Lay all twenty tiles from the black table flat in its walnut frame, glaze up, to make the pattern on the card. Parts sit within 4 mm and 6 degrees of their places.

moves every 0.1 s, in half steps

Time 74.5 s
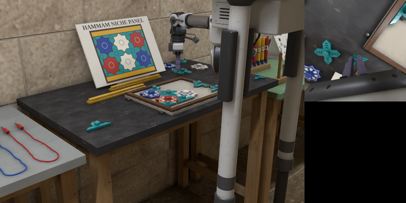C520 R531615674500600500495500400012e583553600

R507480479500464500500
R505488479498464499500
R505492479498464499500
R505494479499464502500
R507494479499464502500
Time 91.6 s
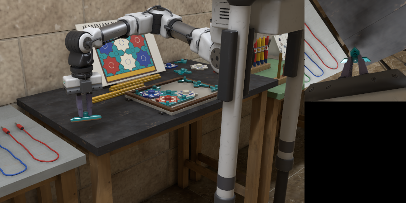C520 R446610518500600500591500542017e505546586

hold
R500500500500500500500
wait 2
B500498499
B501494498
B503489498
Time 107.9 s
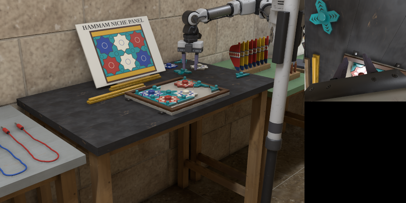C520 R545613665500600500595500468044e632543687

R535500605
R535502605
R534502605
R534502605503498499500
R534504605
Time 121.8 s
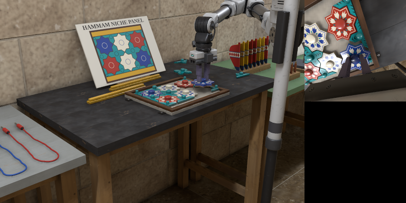C520 R553614618501600500586499552027e611540685

hold
hold
hold
R499510502
R499520502499502502500
R499526502
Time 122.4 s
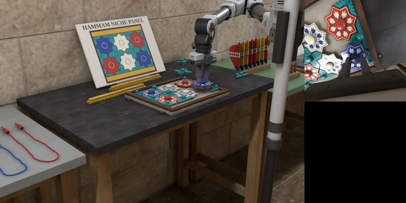C520 R552616618500600500586500551027e611541685

R499526502
R500520500
R500514500502500501511
R500508500
hold
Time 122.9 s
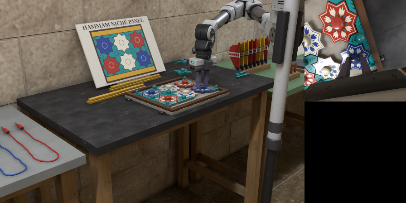C520 R552621619499600501586500551027e610543686

hold
R500496500
R501476504
R499458515
R492460546500498500500
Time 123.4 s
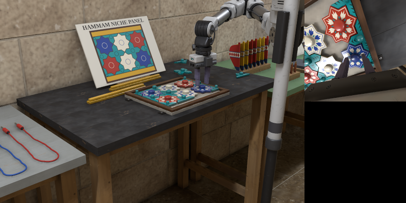C520 R552617620499600501586500551038e612541686

R487474580
R485486598498496499500
R484494602
R483498604500496500500
R484500602
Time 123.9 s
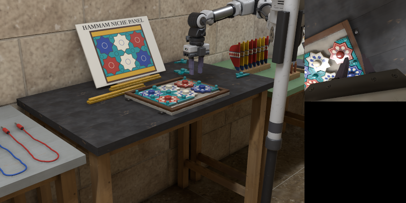C520 R548613645500600499584501554038e628543687

R484500602502498501500
R484500602502496501500
R484500602
R484502602501498498500
R484504602501498498500
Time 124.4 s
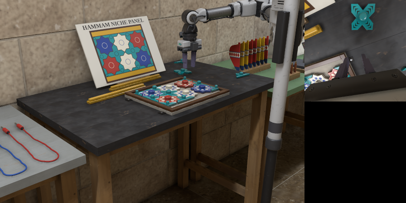C520 R543613673500600499583500556038e632546688

R482508600502496501500
R486512590502496501500
R487516580
R489516562
R491514544502498501500
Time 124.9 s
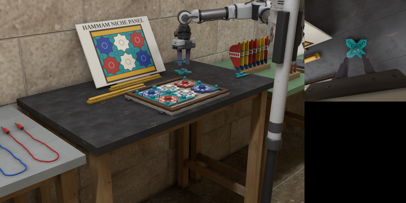C520 R540616696500600499582500558038e629550689

R497508522
hold
R500500500
hold
hold
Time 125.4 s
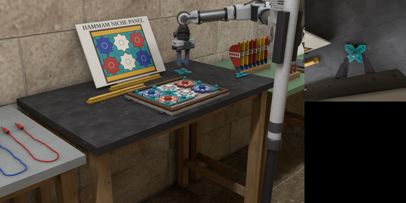C520 R539617699500600500581500559038e629551689

R498516499
R498532499
R500536500
R500528500
R500514500
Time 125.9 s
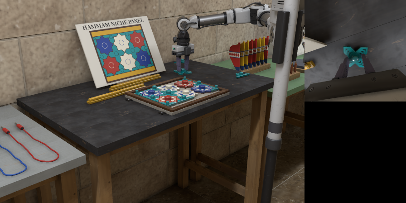C520 R539624699500600500581500559038e628554689

R500504500
hold
R500500500498500499480
hold
R500500500
hold
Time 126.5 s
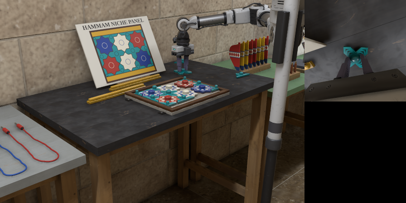C520 R539625699500600499581500559024e628555689

hold
hold
R500488500
R500464500
R498444480502504501500
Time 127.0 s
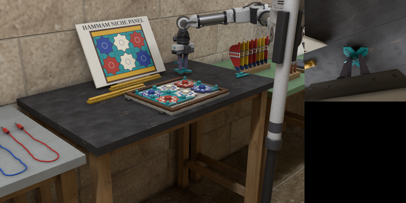C520 R539621699500600499581500559021e628553689

R496438450502508501500
R495452422500512500500
R495472405498514499500
R494486396498516499500
R494494396500516500500
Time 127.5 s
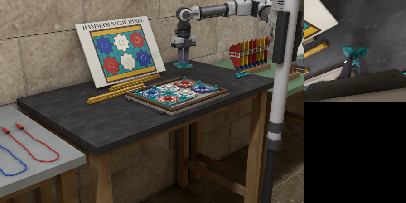C520 R538611678500600500587500549021e627545688

R494498396500516500500
R494498396498516499500
R494498394498516499500
R494500394498516499500
R494500396500516500500
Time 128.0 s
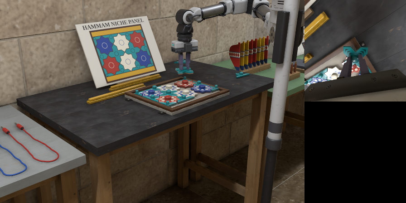C520 R536610650500600500594500535021e618541686

R496500397500518500500
R496500401500516500500
R495502409498514499500
R495502424498512499500
R496502444500508500500
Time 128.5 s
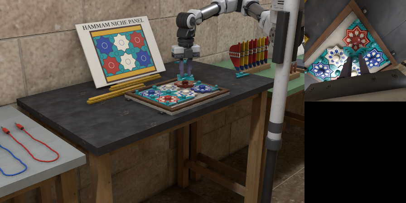C520 R535611624501600500598499521021e603538682

R497508465499506502500
R499520485
R501520496
R500510500
hold
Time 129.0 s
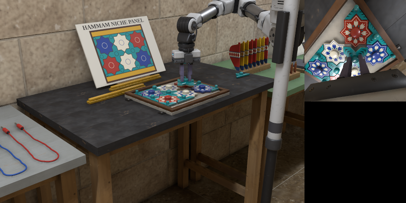C520 R535614620500600500598500519021e599539681

hold
hold
hold
R500510500
R500522500
R500526500
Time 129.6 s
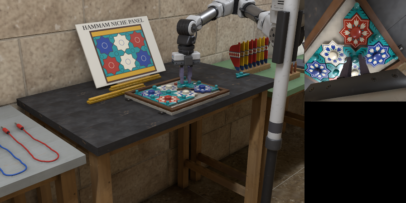C520 R535617620500600500598500519021e599540682

R499526502
R500520500
R500516500501500498511
hold
hold
